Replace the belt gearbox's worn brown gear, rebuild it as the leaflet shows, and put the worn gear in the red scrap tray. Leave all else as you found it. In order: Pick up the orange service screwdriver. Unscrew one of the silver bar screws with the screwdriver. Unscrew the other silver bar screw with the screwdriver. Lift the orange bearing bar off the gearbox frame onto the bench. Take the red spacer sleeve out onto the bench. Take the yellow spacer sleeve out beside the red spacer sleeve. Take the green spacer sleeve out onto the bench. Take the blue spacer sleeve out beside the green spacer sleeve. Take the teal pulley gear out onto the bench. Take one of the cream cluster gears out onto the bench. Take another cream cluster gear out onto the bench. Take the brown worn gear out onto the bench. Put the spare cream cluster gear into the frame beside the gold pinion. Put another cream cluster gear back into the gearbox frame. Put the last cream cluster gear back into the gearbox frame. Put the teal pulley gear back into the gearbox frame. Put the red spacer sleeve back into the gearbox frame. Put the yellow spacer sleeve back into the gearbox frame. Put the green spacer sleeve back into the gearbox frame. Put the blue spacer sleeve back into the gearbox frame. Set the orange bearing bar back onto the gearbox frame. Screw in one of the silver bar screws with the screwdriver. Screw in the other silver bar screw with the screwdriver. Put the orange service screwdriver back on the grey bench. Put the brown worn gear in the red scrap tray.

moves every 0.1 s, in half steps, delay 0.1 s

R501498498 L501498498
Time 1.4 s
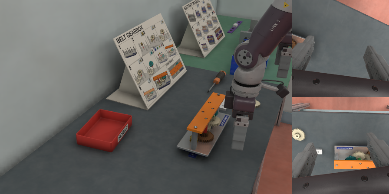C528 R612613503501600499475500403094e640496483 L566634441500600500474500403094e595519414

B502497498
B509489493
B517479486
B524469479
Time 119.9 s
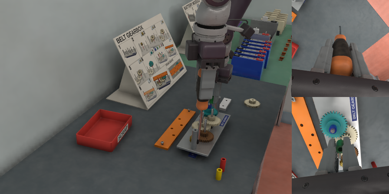C528 R562643510500600500589500455014e597526512 L537594427500600501509501400030e592496432

R485496604
R486500606
R486510602
R488526596
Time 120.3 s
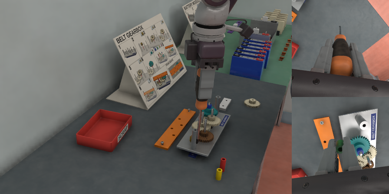C528 R558642533500600499589499455014e596526526 L537594427500600500509500400030e592496432

R492552576
R496580545
R498596521
R501600506
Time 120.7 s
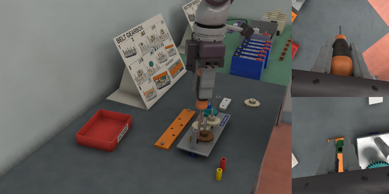C528 R556656546501600499589499455014e591537536 L537594427500600500509500400030e592496432

R503584499
R503556499
R502532501
hold
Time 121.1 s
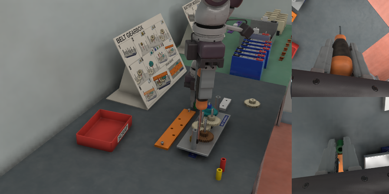C528 R556672547500600500589499455014e587552538 L537594427500600500509500400030e592496432

R503502499
R503500499
hold
R502498501500500500517
hold
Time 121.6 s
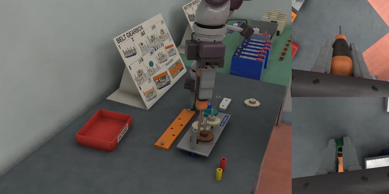C528 R556673547500600500589500455014e586553538 L537594427500600500509500400030e592496432

hold
hold
R503482499
R503454499
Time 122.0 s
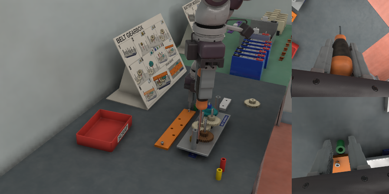C528 R556673547500600500589500455031e586553538 L537594427500600500509500400030e592496432

R503426499
R503408499
R505404486
R508410467
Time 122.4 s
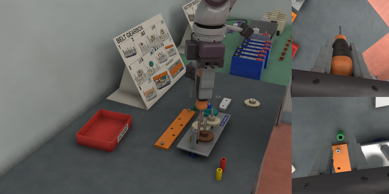C528 R556659547499600500589501455031e590541537 L537594427500600500509500400030e592496432

R512432443
R516462419
R519486404
R521496398e498484438 Le498500499
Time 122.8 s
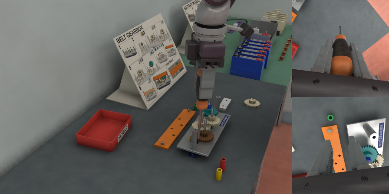C528 R558644535499600500589501455031e595527528 L537594427500600500509500400030e592496432

R517506410
R513524434
R509536462
R506542485
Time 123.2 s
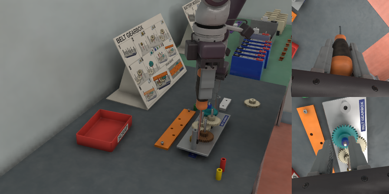C528 R562646516500600501589500455031e594527517 L537594427500600500509500400030e592496432

R504534498
R504516501
hold
hold
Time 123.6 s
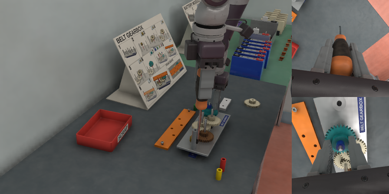C528 R562653514500600500589500455031e592532515 L536594427500600500509500400030e592496432

hold
R502498501500500500469
hold
hold
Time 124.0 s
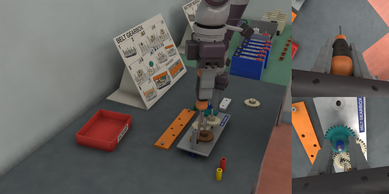C528 R562653514500600500589500455020e592532515 L537594427500600500509500400030e592496432

hold
R503482499
R503454499
R503448521
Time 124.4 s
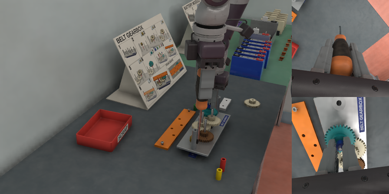C528 R562651514500600500589500455014e592531515 L537594427500600500509500400030e592496432

R503462560500500500500
R501480588
R499494598
R499500601
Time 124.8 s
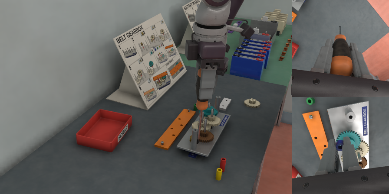C528 R562643525500600499589500455014e596525523 L537594427500600501509501400030e592496432

R499500601
R501512595
R502534586
R501560566
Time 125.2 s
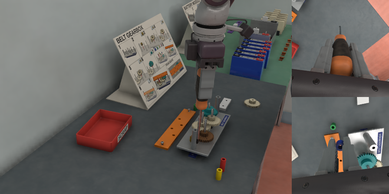C528 R561645546500600499589500455014e596527536 L537594427500600500509500400030e592496432

R501582534
R499592512
R501592503
R503578499
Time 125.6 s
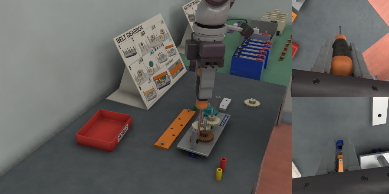C528 R561661555501600499589499455014e591542544 L537594427500600500509500400030e592495432

R503554499
R503528499
R503512499
hold
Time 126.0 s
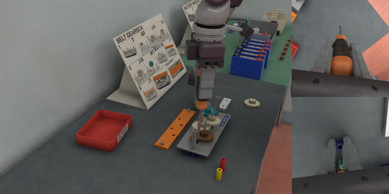C528 R561674555500600500589500455014e588553545 L537594427500600500509500400030e592495432

hold
hold
R503500499500500500528
hold
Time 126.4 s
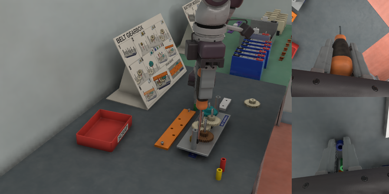C528 R561674555500600500589500455014e588553545 L537594427500600500509500400030e592496432

hold
R500498500
R500482500
R503456499
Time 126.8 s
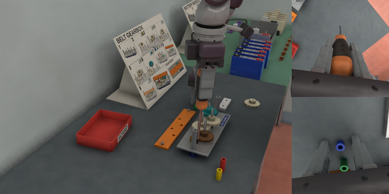C528 R561674555500600500589500455042e588553545 L537594427500600500509500400030e592496432

R504434501
R503416499
R502408494
R502408482
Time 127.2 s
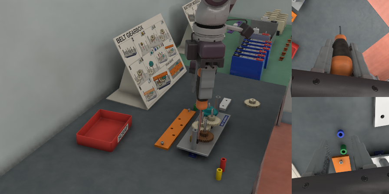C528 R561658555499600500589501455042e591541544 L537594427500600500509500400030e592495432

R505424460
R504450433
R505474414
R504490406
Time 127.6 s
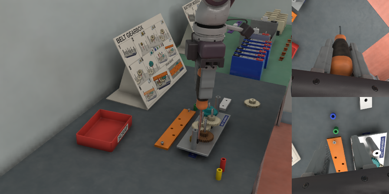C528 R561644544499600501589501455042e596528536 L537594427500600500509500400030e592496432

R505498404
R505500404
R506502410497500501500
R506502420
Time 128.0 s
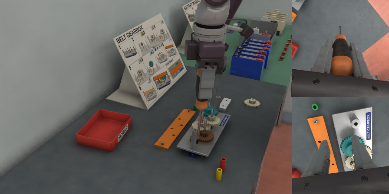C528 R562644524500600501589501455042e596525523 L537594427500600500509500400030e592496432

R505500443
R504500473
hold
hold
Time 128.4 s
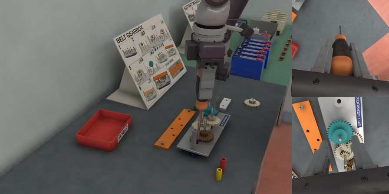C528 R562644514500600501589501455042e596525515 L537594427500600500509500400030e592496432

R503498502
R502512501
R503538499
R503552499
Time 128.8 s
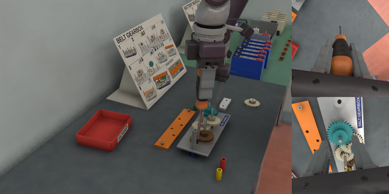C528 R562647514500600500589500455042e595526515 L537594427500600500509500400030e592496432

R502546501
R502530501
R504512501
hold
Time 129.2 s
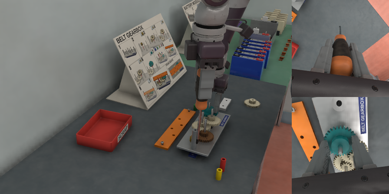C528 R562656514500600500589500455042e591534515 L536594427500600500509500400030e592496432

hold
hold
R502498501500500500460
R502498501500500500460
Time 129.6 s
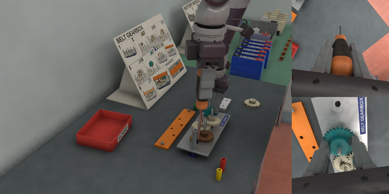C528 R562656514500600500589500455042e591534515 L537594427500600500509500400030e592496432

R502498501500500500463
hold
R504482501
R504454501
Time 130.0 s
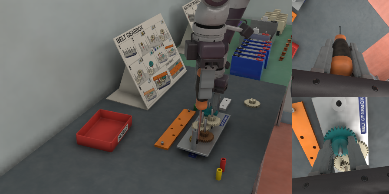C528 R562655514500600500589500455029e591534515 L537594427500600500509500400030e592496432

R506434492
R508432474
R513446446
R516472416
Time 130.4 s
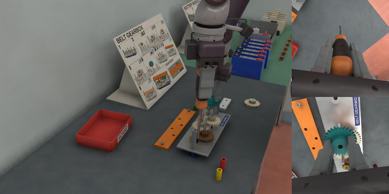C528 R563642510499600500589501455029e596525514 L537594427500600500509500400030e592495432

R517494403498500499500
R517500403
R519500404
R520500403
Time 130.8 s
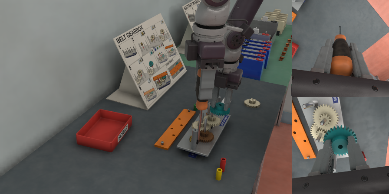C528 R566641489500600501589500455029e600523502 L537594427500600500509500400030e592496432

R518512409
R516534416
R513560439
R508584467
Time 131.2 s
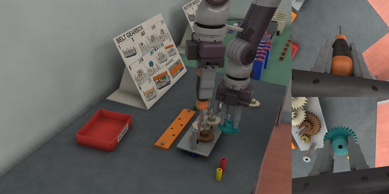C528 R569646471500600501589500455029e601527489 L537594427500600500509500400030e592496432

R502592489
R501592498
R504576501
R504552501
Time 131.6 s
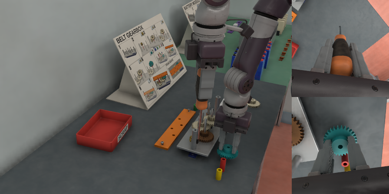C528 R570666468501600501589500455029e596544483 L537594427500600500509500400030e592495432

R502528501
R502510501
hold
hold
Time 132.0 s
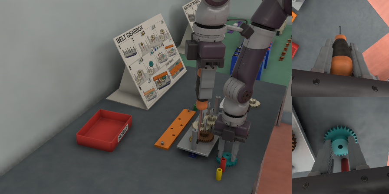C528 R570671468500600500589500455029e594550482 L537594427500600500509500400030e592495432

R502500501500500500514
R502500501500500500513
hold
hold
R503482499
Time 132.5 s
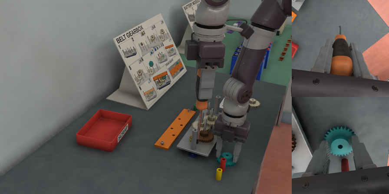C528 R570672468500600500589500455042e594550482 L537594427500600500509500400030e592496432

R503454499
R503428502
R503412502
R500408514
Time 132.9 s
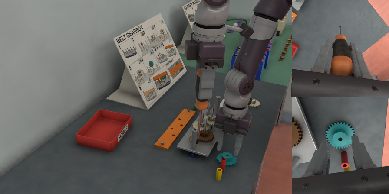C528 R570663468500600500589500455042e597542483 L537594427500600500509500400030e592496432

R497416537
R492438562
R486470585
R483488597
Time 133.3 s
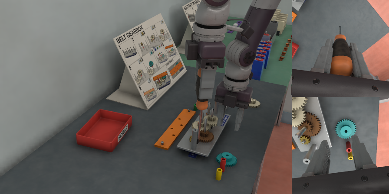C528 R568645475499600499589500455042e601528491 L537594427500600501509500400030e592496432

R483498600
R485502594
R487500583
R491500559
